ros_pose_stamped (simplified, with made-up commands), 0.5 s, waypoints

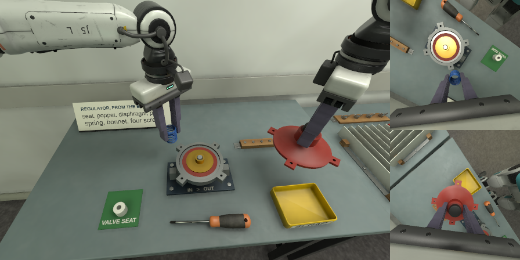R 421 -264 197, 0 0 -100, -76 65 0, 47. L 477 68 145, 0 0 -100, -71 71 0, 32. Base. Head 0 46. Camera 151 0 489, 70 0 -72, 0 -100 0
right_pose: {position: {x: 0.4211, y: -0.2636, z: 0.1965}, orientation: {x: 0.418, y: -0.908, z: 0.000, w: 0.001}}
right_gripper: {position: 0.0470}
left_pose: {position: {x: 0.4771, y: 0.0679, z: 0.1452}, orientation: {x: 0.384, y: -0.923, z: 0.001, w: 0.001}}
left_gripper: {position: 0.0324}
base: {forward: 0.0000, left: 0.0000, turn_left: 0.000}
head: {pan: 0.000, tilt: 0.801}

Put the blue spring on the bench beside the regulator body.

right_pose: {position: {x: 0.4211, y: -0.2635, z: 0.1975}, orientation: {x: 0.419, y: -0.908, z: 0.000, w: 0.001}}
right_gripper: {position: 0.0370}
left_pose: {position: {x: 0.5052, y: 0.1103, z: 0.0545}, orientation: {x: 0.383, y: -0.924, z: 0.000, w: -0.001}}
left_gripper: {position: 0.0224}
base: {forward: -0.0001, left: 0.0000, turn_left: 0.000}
head: {pan: -0.003, tilt: 0.800}
